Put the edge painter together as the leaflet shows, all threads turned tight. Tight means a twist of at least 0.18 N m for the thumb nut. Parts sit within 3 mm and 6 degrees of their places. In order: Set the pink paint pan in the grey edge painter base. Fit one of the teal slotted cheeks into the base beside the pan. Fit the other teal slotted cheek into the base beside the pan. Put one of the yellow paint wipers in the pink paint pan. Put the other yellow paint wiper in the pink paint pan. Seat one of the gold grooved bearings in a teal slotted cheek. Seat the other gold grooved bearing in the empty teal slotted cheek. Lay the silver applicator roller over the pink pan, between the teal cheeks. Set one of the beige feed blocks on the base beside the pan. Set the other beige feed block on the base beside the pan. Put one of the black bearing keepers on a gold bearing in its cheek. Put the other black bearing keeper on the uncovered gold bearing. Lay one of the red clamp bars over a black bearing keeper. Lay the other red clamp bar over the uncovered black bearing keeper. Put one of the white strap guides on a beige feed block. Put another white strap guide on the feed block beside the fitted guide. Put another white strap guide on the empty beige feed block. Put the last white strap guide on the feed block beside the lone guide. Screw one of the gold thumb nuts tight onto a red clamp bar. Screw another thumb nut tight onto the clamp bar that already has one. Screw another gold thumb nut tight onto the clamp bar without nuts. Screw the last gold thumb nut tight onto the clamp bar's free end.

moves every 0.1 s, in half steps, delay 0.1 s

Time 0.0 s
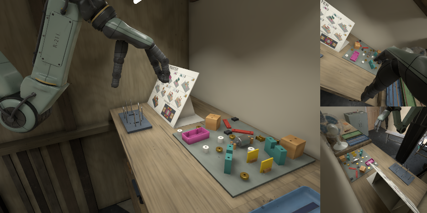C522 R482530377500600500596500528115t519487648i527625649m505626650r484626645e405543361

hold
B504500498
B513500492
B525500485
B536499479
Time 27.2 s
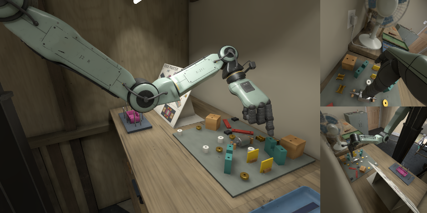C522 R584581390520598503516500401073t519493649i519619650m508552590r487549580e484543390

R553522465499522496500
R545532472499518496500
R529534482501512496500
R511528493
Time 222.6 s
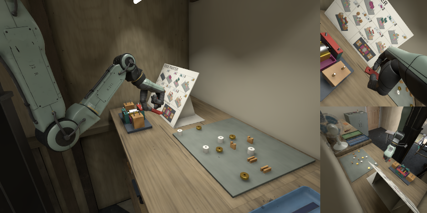C522 R484584447503599490582504557006t522537629i525570631m508554576r486551567e416566370

R409484567499516502500
R410486572501516503500
R410490576501514503500
R412500577499514502500
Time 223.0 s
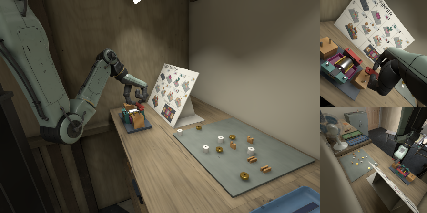C522 R461580463501599490589504545006t522537629i525570631m508554576r486551567e416565382

R418510572499514502500
R437524558501512504500t503512495r500501500
R459536537
R479534519499502502500
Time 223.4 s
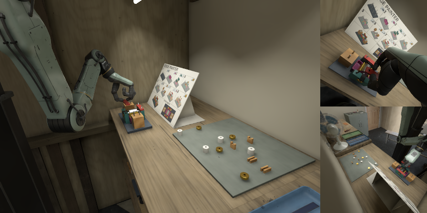C522 R446582476499599489593505536006t522537629i525570631m508554576r486551567e414563391

R494526504
R500514500502500501500
R500506500
hold
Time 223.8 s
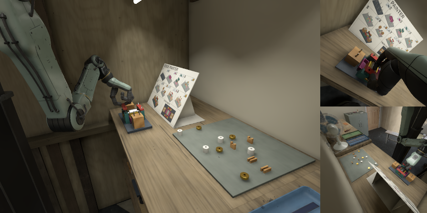C522 R444588478498599489593505535006t523537629i525570631m508554576r486552567e413563391

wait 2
R501500498
R501502498502496501500
R501506498503494499500
R501508498
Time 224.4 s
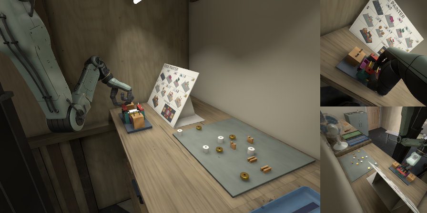C522 R444589478498600490593505537006t523537629i525570631m508554576r486552567e413563389

R500508500
R500508500500498500500
R500508500
R502508501
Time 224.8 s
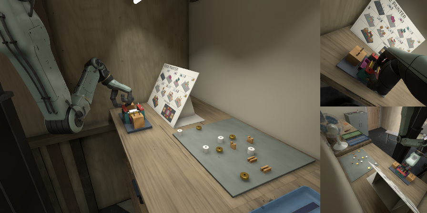C522 R444591478499600490592504539006t523537629i525570631m508554576r486552567e413564388

R500508500
R500508500
R500508500
R501510498
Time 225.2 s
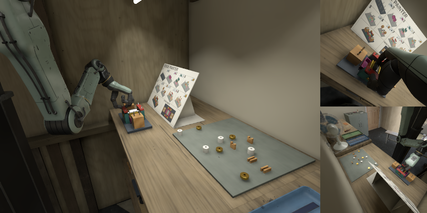C522 R444593478499600490592504539006t523537629i525570631m508554576r486552567e413564387

R501508498
R500504500
hold
hold
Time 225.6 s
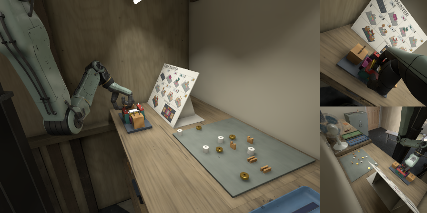C522 R444594478499600490592504539006t523537629i525570631m508554576r486552567e413564387

Rt501508496i501493496
R500502500t500502499i500498499
Rt500499500i500501500
hold
Rt500498500i500502500
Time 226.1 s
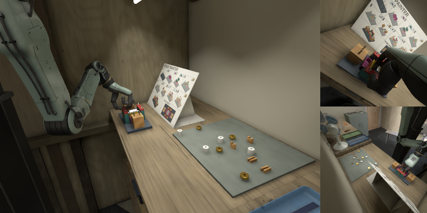C522 R444594478499600490592504539007t523536629i525571631m508554576r486552567e413564387

Rt500498500
Rt500496500i499504500
Rt500494500i499509500m500499505r500498504
R500498500t500497500i499507500m500498508r500497507
R500496500t499500500m500499510r500497509
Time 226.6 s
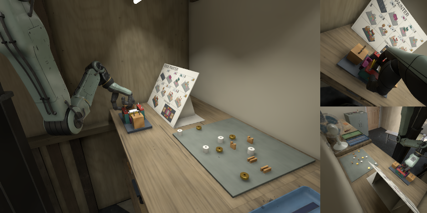C522 R444595478499600490592504539015t523531629i524578631m508553579r487551569e413564387

R500490500m500500508r500499507
R500482500r500500505
R500472500m500500503r500500503
R500466500
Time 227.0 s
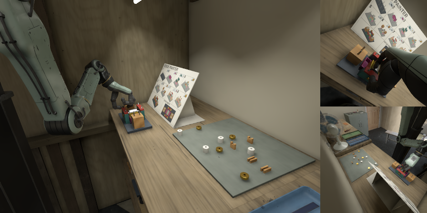C522 R444592478499600491592504539015t522532629i524580631m508552588r487549578e413564388

R500472500
R500482500
R500492500
hold
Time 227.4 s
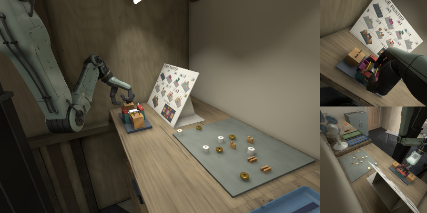C522 R444586478499600491592504539015t522532629i524580631m508552589r487549579e413563390

hold
Rt500500501i499502502
Rt500493509i497511511
Rt500479518i496527518
Rt499466517i497535514
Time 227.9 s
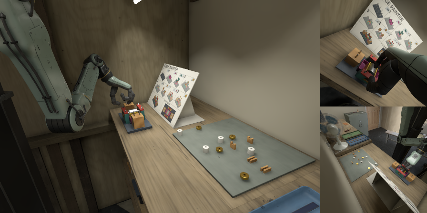C522 R444586478499600490592504539030t523524639i520594644m508552589r487549579e413563390

Rt498467509i499529505
Rt499477501
Rt498490499i500507499
Rt499495499
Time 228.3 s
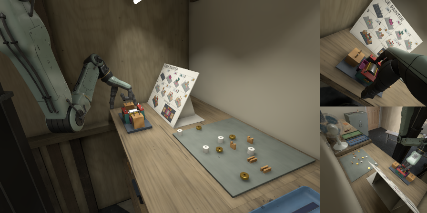C522 R444586478499600490592504539079t521489648i519623649m508552589r487549579e413563390

Ri501502500
hold
R501492498t499508501i500497501
R503480499t500511501i500495501
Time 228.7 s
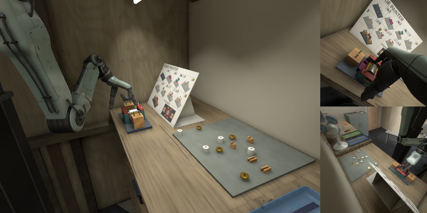C522 R444586478499600490592504539079t520489648i520623649m508552589r487549579e413563390

R515472492t500513501i500492501
R535468478t500511500i500491500
R557474462502498501500t500511500i500495499
R578486447504496499500t500511500i500497498
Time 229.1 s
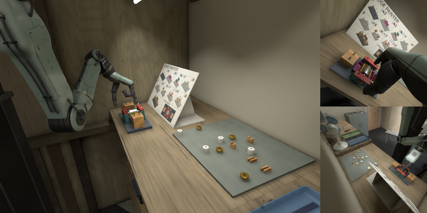C522 R451579474499600491592504540057t520505649i520610651m508552589r487549579e415563388

R591498441t500511500i500496499
R596506438503498499500t500511500i500493500
R596512438504496499500t500509500i500490500
R593514440505496497500t500509500i500489500
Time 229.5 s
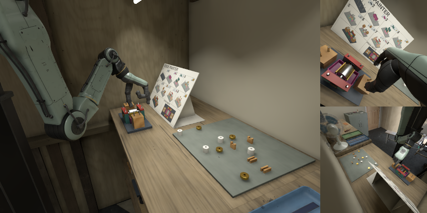C522 R472580460499600494590504542040t520518649i520603650m508552589r487549579e418565378

R593516440503498497500t500508500i500489500
R594516438503498497500t500502500i500489500
R593518440503496499500t500502500i500490500
R592520442503496499500t500502500i500495500
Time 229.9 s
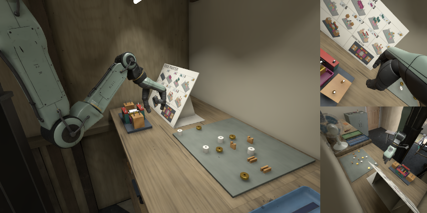C522 R492584447499600497589502545027t520524649i520589650m508552589r487549579e419566373

R591526441503498497500t500500499
R587534444503498497500t500507499i500492499m500500498r500500499
R571540456503498499500t500501500i500498500m500501500r500500501
R550544468503500499500t500505500i500494499m500501500r500500499
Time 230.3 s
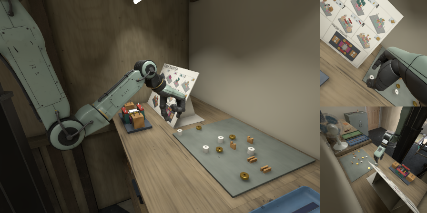C522 R511591435499600499588501547020t520529648i520583650m508552588r487549579e422566372

R529542482t500498500i500503500m499500502r500500501
R510532495
R502518501
hold
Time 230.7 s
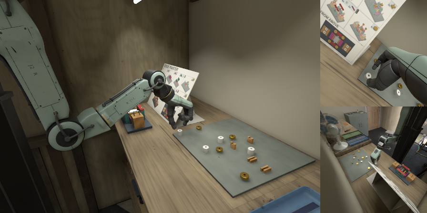C522 R515598433499600500588501547022t520527648i520585650m508552590r487549580e421566371

Ri499500500
hold
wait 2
R498510499t500503500i500497500
R498520499t500504500i500496500
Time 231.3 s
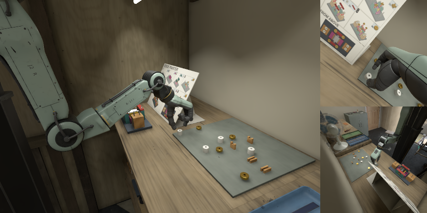C522 R515598433500600500588500547023t520527648i520585650m508552590r487549580e421566371

R500528500i500496500
R500530500t500503500i501495500
R500524500t500503500i501495500
R500516500
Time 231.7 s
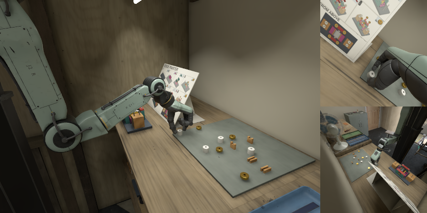C522 R515605433499600500588501547015t520532648i521579650m508552590r487549580e419566370

Rt500503500i500496500
Rt500503500i500496500
Ri500496500
R500500500t499503500i500495500
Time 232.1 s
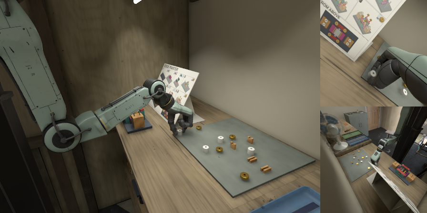C522 R515606433500600500588500547010t520535648i521575650m507552590r487549580e419566369

Rt499503500i500495500
Rt500501500i500498499
Rt501505499i501494498m500500498r500500498
Rt502511497i502490496m501499496r500500496
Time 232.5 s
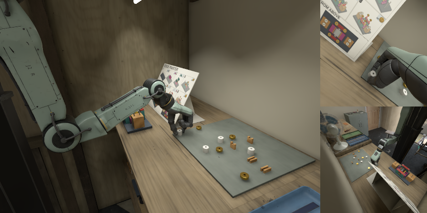C522 R515606433500600500588500547008t519535649i521573650m507552590r487549579e419566369

Rt502513497i502489497
Rt501513497i502489497m500500496r500500496
R500498500m500500496r500500497
R500486500t500511497i501488496m500500496r500500497
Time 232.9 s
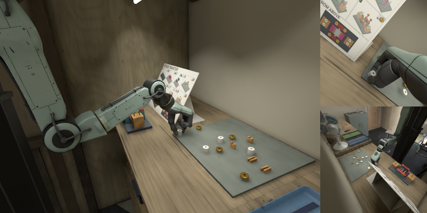C522 R515606433500600500588500547006t520537648i522573650m508552584r487549574e419566369

R496474505m500500496r500501497
R480462523501496498500
R461454542500490500500m500500496r500501497
R443454559499484502500
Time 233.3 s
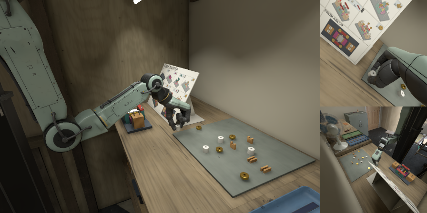C522 R512599436501600500587499549006t520537648i521572650m508552581r487550571e419566370

R432458573501482503500m500501497r500501497
R426464579501482503500
R425468581499480502500
R425470583501480503500m500501498r500501499
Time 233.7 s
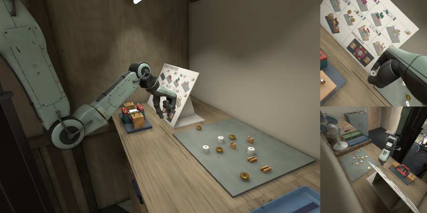C522 R494589454500600500579500561007t520537648i521572650m508553577r487551568e420566374

R423472582501480503500
R424474580501480503500
R425472583501480503500
R425472583501480503500
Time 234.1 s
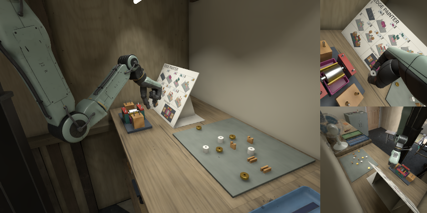C522 R478583472499600500569501572007t520537648i521572650m508554575r487552567e422565381

R425472583501480503500
R423476582501480503500
R424478580501480503500
R429484576501480503500
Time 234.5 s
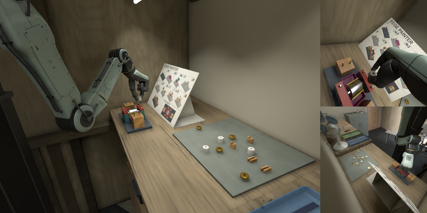C522 R461578491499600500557501582007t520537648i521572650m508554575r487552567e422562393

R438492568501482503500
R452508552501488503500
R467518536501492503500
R484522516
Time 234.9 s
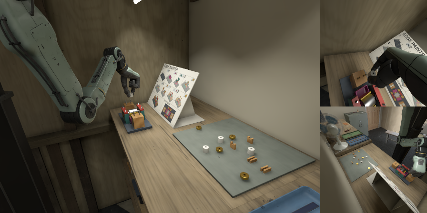C522 R450579502498600499549502587007t520537648i521572650m508554575r487552567e421560399

R496518505502498501500
R501512498
hold
hold
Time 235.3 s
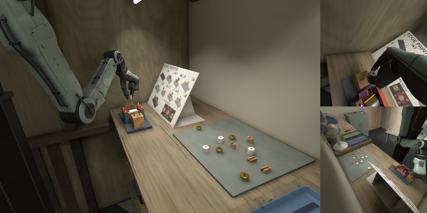C522 R449582503497600500548501588007t520537648i521572650m508554575r487552567e421560399

R500500500
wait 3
R500502500
R500506500
R501510498
R501510498
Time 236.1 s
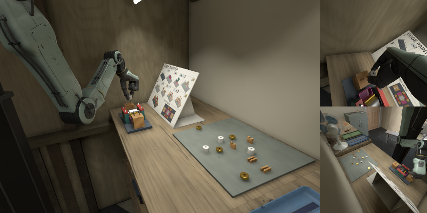C522 R449583503497600500548501588007t520537648i521572650m508554575r487552567e421560398

R500510500
R500510500
R500510500
R500510500
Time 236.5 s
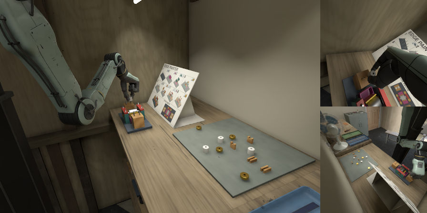C522 R449585503497600500548501588007t520537648i521572650m508554575r487552567e420561397

R500510500
R500510500
R500508500
R500508500
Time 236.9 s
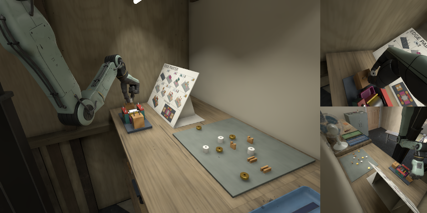C522 R449587503497600500548502588007t520537648i521572650m508554575r487552567e420561397

R500510500
R500508500
hold
hold
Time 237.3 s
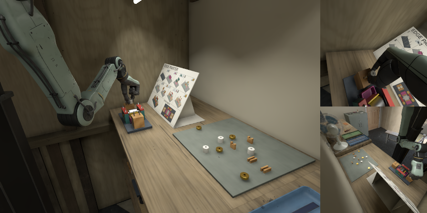C522 R449589503497600500548501588007t520537648i521572650m508554575r487552567e420561396

hold
R500502500t501506499i501494499
Rt500499500i500499500
Ri500501500
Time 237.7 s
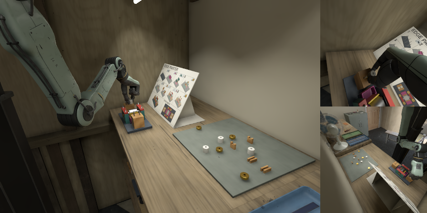C522 R449589503497600500548501588008t520536649i521573650m508554575r487552567e420561396

hold
Rt500500499i500501500
Rt500499500i500501500
Rt500495500i499505500m500500501r500500501
R501496498t500491500i499510499m500500502r500498505
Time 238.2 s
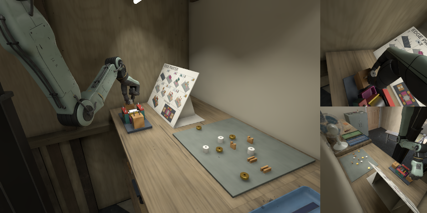C522 R449589503497600500548501588011t520534648i521575650m508554575r487552567e420561396

R500484500t500493500i499510500m500499508r500497508
R501470498t500497500m500499505r500497508
R506460494m500499509r500499506
R515458486500504500500m500500507r500500504
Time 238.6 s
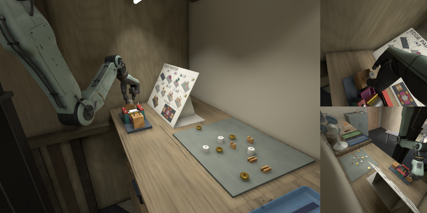C522 R449585503497600500548501588023t520527648i520585650m508553582r487548576e421561397

R534466465500510500500
R555478440500514500500r500500502
R571490424500516500500m500500502
R579498418498518499500
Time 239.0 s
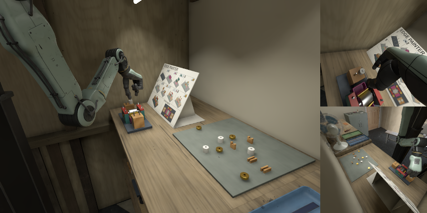C522 R458578493498600501555501584023t520527648i520585650m508552588r487548579e422562392

R581504417498520499500
R581508417498520499500
R581510417499520497500
R581510417499520497500
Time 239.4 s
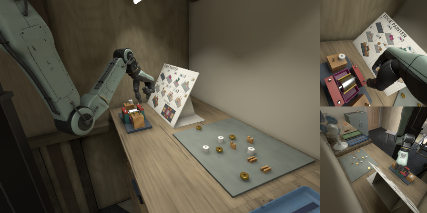C522 R476579475498600501566501575023t520527648i520585650m508552590r487548580e423564383

R583510418498520499500
R583510420498520499500
R584510422499520497500
R586510423499520497500
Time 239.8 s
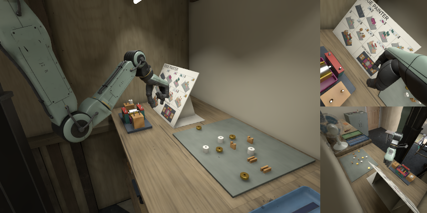C522 R494581457498600501577501564023t520527648i520585650m508552590r487548580e424565377

R586510423499520497500
R586510423497520497500
R588510423496520499500
R589508426498520499500
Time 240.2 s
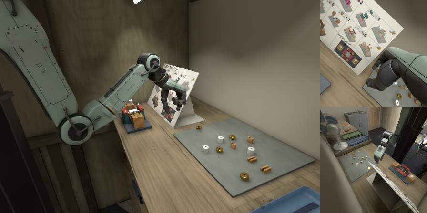C522 R513583440499600501586501552023t520527648i520585650m508552590r487548580e429564376

R591508426499520497500
R591508426499520497500
R590510428499520497500
R592510429499520497500
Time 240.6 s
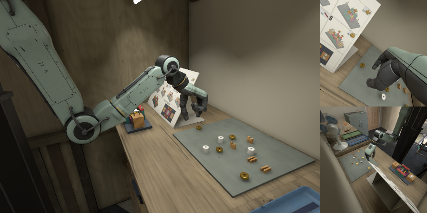C522 R533585423498600501592501538023t520527648i520585650m508552590r487548580e437563375

R592510429499520497500
R594508431499520497500
R594510431499520497500
R594512431499520497500
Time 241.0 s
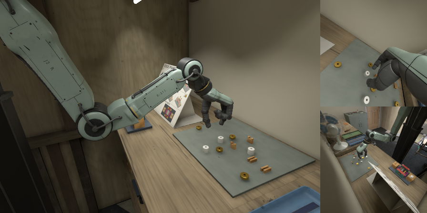C522 R554587408499600501597501524023t520527648i520585650m508552590r487548580e450559374

R590518435499518497500
R582524440499518497500
R565530454499514497500
R546534467497510497500
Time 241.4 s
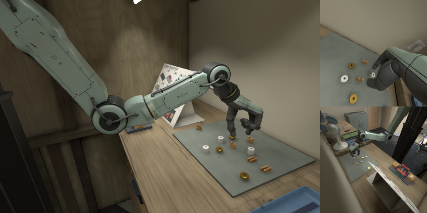C522 R571591395499600501599501512023t520527648i520585650m508552590r487548580e459554373

R525532483
R508524496
R499514502
hold
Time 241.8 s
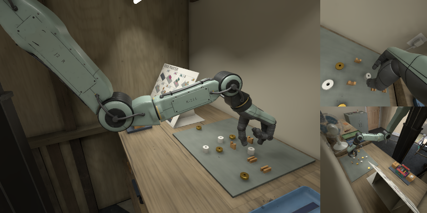C522 R577598390500600500600500508023t520527648i520585650m508552590r487548580e463552372

hold
hold
hold
R500508500t500503500i500496500
R501516498t500504500i500494500
